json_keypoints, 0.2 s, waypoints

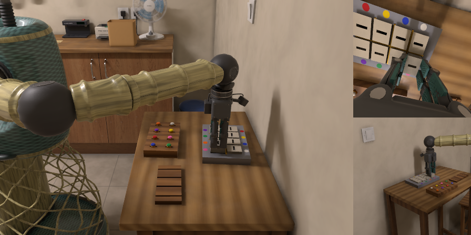R 830 -13 66, -1 0 -100, 28 -96 0, 34. Camera 1008 -863 571, -31 84 -45, 94 35 0
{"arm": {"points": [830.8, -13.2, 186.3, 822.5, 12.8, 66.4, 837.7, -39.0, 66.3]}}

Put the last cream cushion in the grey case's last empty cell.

{"arm": {"points": [830.4, -12.7, 179.0, 822.6, 11.8, 59.1, 836.9, -36.8, 59.0]}}
